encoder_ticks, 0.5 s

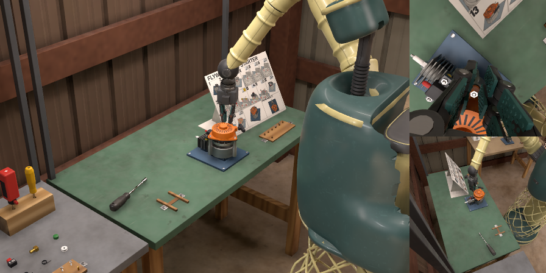R joints 137 17 9 110 -35 -33 92, 700 -261 136, -1 0 -100, -92 -40 1, 15. Torso joints 707. Base. Camera -510 1472 1279, 53 -69 -50, -79 -61 0
3608,2238,2147,3301,1650,1673,3097,15,707,0,0,2048

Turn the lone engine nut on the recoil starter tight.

3605,2236,2146,3302,1650,1678,3098,14,707,0,0,2048
